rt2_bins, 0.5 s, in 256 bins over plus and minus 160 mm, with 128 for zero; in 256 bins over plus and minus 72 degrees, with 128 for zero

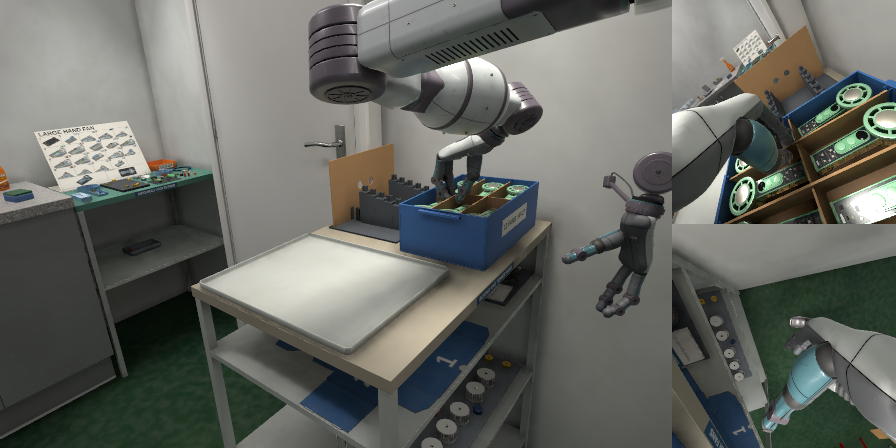R 302 -120 789, 39 72 -58, -41 -42 -81, 119, tips 21 -14 152, 30 130 154, 6 130 155. L 608 -57 937, 9 4 -99, -96 -25 -10, 1, tips 22 -47 152, 36 -69 154, 10 -69 154. Base. Camera -59 763 1237, 78 -53 -33, -58 -81 -7

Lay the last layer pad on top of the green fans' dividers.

0 128 128 128 128 128 128 0 128 128 128 128 128 128 128 128 128 128 128 149 126 132 128 247 128 129 128 128 127 128 128 127 128 128 128 128
